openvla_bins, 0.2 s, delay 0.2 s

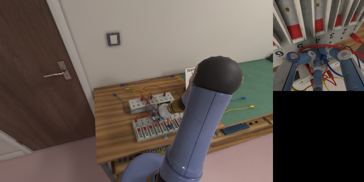R 113 158 780, -50 40 76, -79 -57 -22, 1, tips 0 -3 141, 13 2 146, -10 3 145. Base. Head -15 44. Camera 1509, 0 -72 -69

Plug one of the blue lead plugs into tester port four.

128 131 130 128 128 128 31 128 128 128 128 127 127 129 127 127 128 128 128 128 128
